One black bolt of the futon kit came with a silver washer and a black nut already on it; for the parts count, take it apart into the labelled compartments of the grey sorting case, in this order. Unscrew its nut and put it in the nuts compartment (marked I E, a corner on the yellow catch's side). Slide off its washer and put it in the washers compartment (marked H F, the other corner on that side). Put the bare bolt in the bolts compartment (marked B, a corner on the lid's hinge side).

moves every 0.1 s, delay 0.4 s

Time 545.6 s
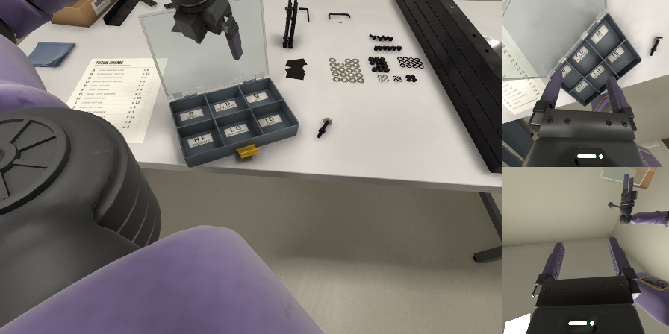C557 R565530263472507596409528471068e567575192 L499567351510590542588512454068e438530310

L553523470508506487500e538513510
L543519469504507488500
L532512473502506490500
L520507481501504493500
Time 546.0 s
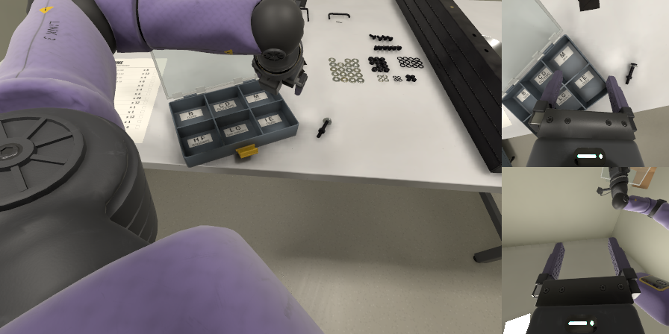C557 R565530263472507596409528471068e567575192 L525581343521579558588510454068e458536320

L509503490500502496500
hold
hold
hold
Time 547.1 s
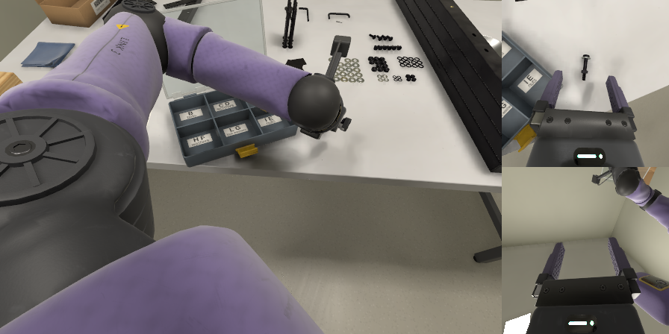C559 R560529265472507596408528471068e562574194 L533585336536573558585500447068e463540324

L500500499500500500500
hold
L499499499
hold
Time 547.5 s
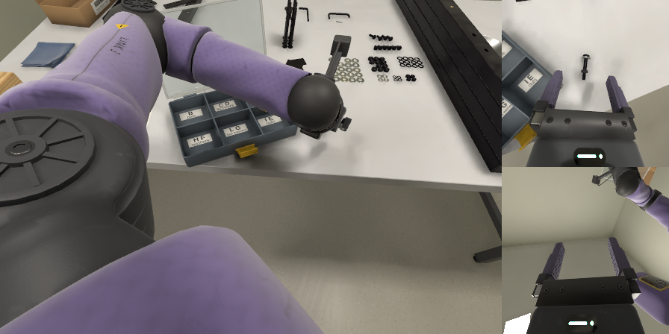C559 R560529265472507596408528471068e562574194 L533585336536573558585500447049e463540324

hold
L501506501
L504515505
L505521507e508505500
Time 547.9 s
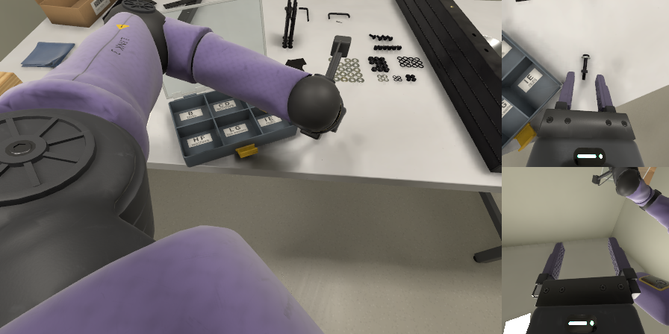C559 R560529265472507596408528471068e562574194 L533585336536573558585500447032e463540324

L504522506500501500500
L503518505
L501514503
L501508501
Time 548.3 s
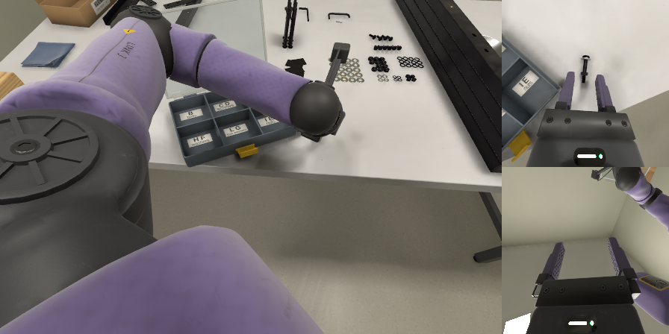C559 R560529265472507596408528471068e562574194 L535591338536573558585500447032e465542324

hold
L499499499
hold
L499499499500500500468
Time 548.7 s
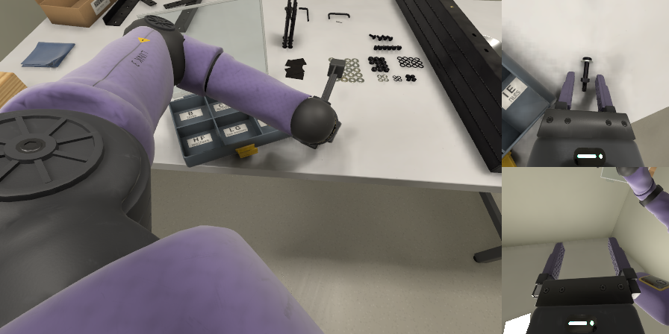C557 R565530263472507596409528471068e567575192 L541599337536573558585500447032e471545321

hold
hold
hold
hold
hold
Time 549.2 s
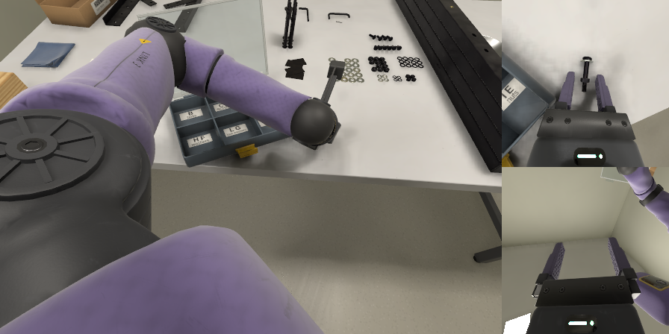C559 R560529265472507596408528471068e562574194 L536598340536573557585500447015e467544324

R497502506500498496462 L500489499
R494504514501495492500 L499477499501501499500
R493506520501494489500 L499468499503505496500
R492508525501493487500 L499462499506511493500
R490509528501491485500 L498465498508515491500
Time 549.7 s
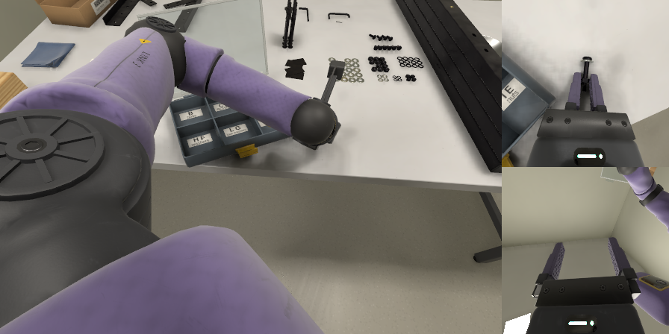C559 R559530266471508595409530470068e562574195 L536596340536573558585500447014e466544324

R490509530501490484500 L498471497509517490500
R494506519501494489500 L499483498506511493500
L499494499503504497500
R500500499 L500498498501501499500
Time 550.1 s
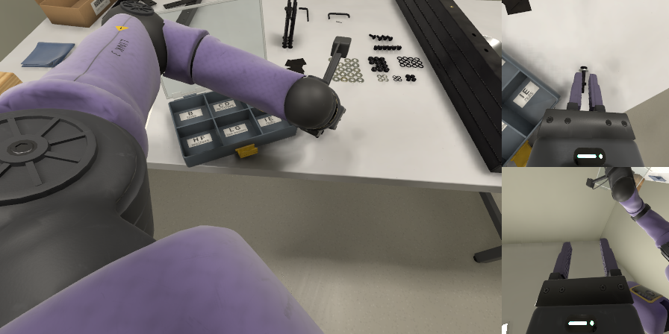C557 R561534275461513591421547460030e569574201 L540582337551565557576497435000e462540320

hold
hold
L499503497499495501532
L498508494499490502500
